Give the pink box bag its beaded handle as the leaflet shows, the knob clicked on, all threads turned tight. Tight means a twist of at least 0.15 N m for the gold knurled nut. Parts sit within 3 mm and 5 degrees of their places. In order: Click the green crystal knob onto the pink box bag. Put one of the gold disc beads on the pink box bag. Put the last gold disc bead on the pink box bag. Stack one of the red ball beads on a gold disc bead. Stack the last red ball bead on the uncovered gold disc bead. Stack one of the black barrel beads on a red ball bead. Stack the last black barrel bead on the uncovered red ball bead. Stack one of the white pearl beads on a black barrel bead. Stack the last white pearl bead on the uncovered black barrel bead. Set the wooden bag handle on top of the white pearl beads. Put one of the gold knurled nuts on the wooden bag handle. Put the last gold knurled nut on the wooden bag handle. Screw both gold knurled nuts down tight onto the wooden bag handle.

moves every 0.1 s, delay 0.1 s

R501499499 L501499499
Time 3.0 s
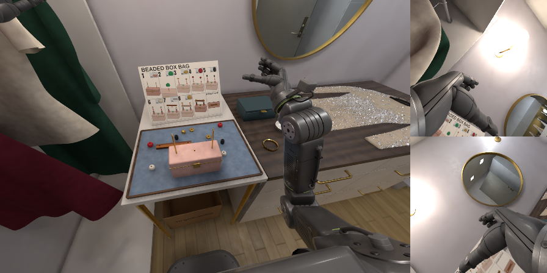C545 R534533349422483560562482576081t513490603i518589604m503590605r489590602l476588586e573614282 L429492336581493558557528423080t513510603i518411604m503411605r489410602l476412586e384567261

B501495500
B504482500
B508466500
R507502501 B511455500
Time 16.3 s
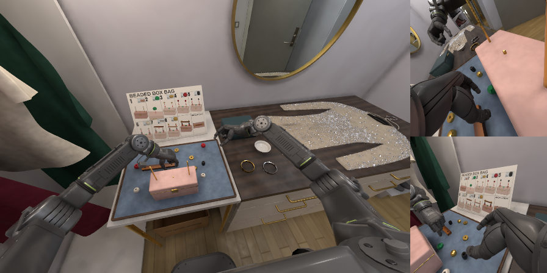C545 R515615357434564461449500586025t513513605i513565605m505537563r492534556l482533550e593595289 L461641337502600491403499475024t513486604i513435605m505464562r491466556l482467550e405594270

L520505493496515498500e515491519
L516504494497511499500e513493515
L510502496
hold
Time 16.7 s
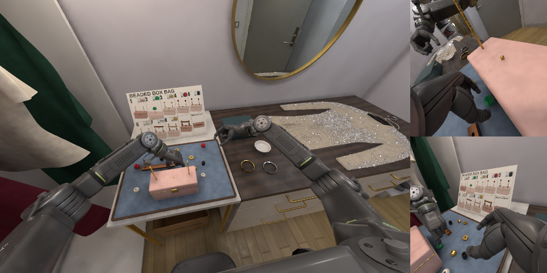C545 R515614357434564461449500586025t513513605i513565605m505537563r492534556l482533550e593595289 L467642335501599486401500490024t513486604i513435605m505464562r491466556l482467550e409591276

hold
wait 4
L500500499
L501502499e501497503
L502504498e501496504
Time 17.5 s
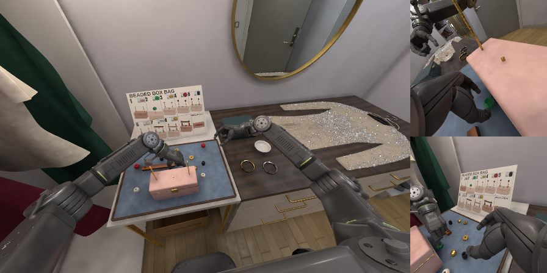C545 R515615357434564461449500586025t513513605i513565605m505537563r492534556l482533550e593595289 L467643335501599486400500490024t513486604i513435605m505464562r491466556l482467550e410591276

L503506498e502496504
L502509498e503500502
L501513497
L500514496
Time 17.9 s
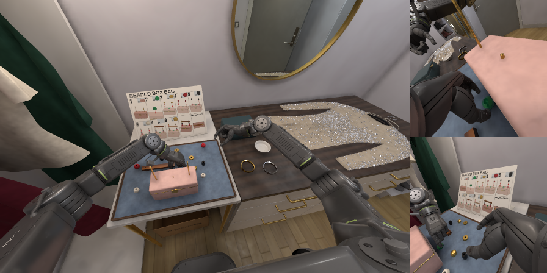C545 R515615357434564461449500586025t513513605i513565605m505537563r492534556l482533550e593595289 L468646335501599486400500490024t513486604i513435605m505464562r491466556l482467550e410591276

L500513497t500497500i500503500
L500509498t500495500i500505500
L500506498
Lt500496500i500505500
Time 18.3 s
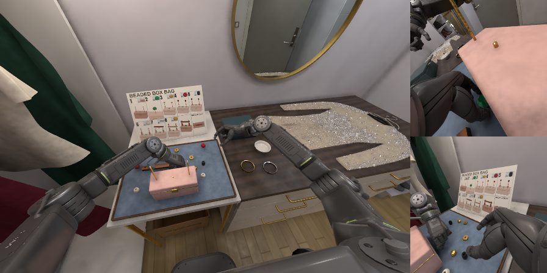C545 R515614357434564461449500586025t513513605i513565605m505537563r492534556l482533550e593595289 L468650334501599486400500490018t513482604i513439605m505464562r491466556l482467550e411592276

Lt500497500i500505500
Lt500497500i500505500
Lt500497500i500505500
Lt499496500i500506500
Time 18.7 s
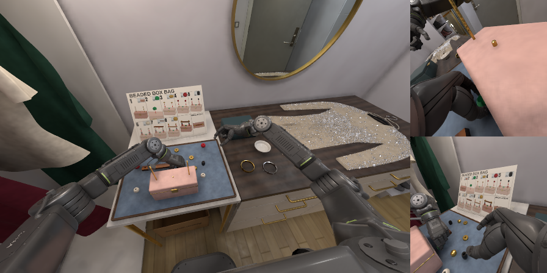C545 R515614357434564461449500586025t513513605i513565605m505537563r492534556l482533550e593595289 L468650334501599486400500490013t513479604i513443606m505464562r491466556l482467550e411593276

Li500507499
Lt500498500i500505499
Lt501494498i501509497m500500499r500500499l500500499
Lt501489497i502513496m500500497r500500497l500500498
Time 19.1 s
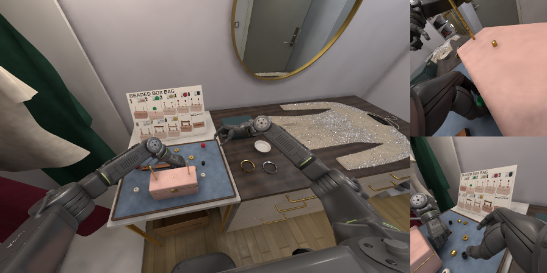C545 R515615357434564461449500586025t513513605i513565605m505537563r492534556l482533550e593595289 L468650334501599486401500490012t513479605i512445606m505464562r491466555l482467550e411593276

Lt501488497l501500498
Lt501487497m500500497l501500498
R499500499 L499499499m500500497r500500498l501500498
R494505499 L499492499t501488497r500500498
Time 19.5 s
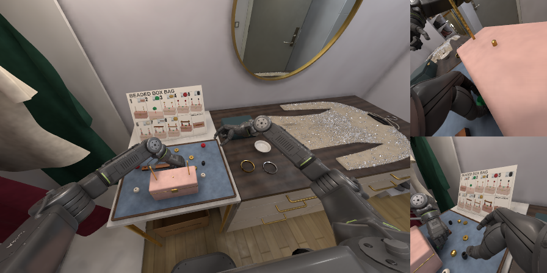C545 R515615357434564461449500586025t513513605i513565605m505537563r492534556l482533550e593595289 L468650334501599486401500490011t513478604i513445605m506463558r491467552l483467547e411593276

R487512500 L498483500i502512497m500500497r500500498l500500498
R475525502501503499500 L496467504500498500500
R465536504501506498500 L493454508500495500500m500500498r500500498l500500498
R457544505502509497500 L490446509500493500500m500500498r500499498e484472506
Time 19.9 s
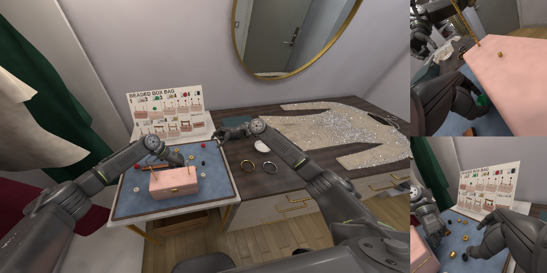C545 R508622358433565463452500587025t513513605i513565605m505537563r492534556l482533550e588598290 L467641336501599487401500488011t513478604i513445606m506463555r492467550l482467545e408589276

R454547505502510496500 L488445505500493499500e480468504
R454547505502510496500 L490452489e475472496
R456545504502509496500 L494460471m500499499r500499499l500499499
R464536503502507497500 L500471454
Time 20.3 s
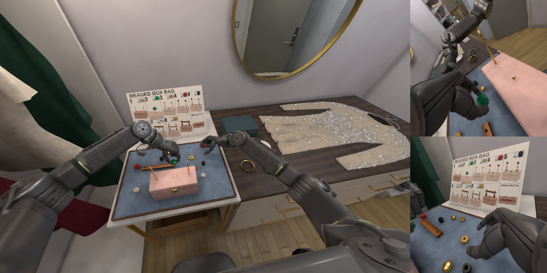C545 R493638360433568471461501592025t513513605i513565605m505537563r492534556l482533550e577605291 L464624334503599487402500482011t513478604i513445606m506463553r492466549l482467544e400580275

R474526502 L504480447499500500500
R486514501 L508491454
L509498467r500499499l500499499
L508502482
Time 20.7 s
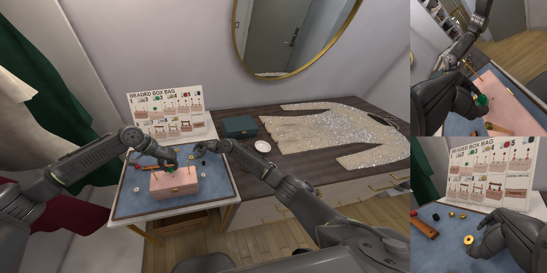C545 R487645361433570474464500593025t513513605i513565605m505537563r492534556l482533550e571607292 L466620319502599487402500481011t513478604i513445606m506462553r492465548l482466543e392579268

hold
R500499499
L500500499
hold
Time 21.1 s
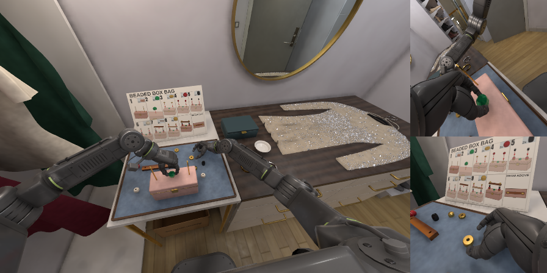C545 R486645361433570475465500593025t513513605i513565605m505537563r492534556l482533550e570607292 L467620317503599486402500482011t513478604i513445606m506462553r492464547l482465543e392579267

hold
hold
L502504500
L502508500
L502510500
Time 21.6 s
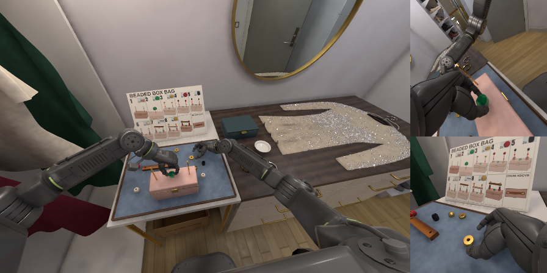C545 R486645361433570475465500594025t513513605i513565605m505537563r492534556l482533550e570607292 L467621317503599486402500482011t513478604i513445606m506462553r492464547l482465543e392580267

L501509500
L501507499
L501505499t501491498i501509497
L501504499t500497499i500503499
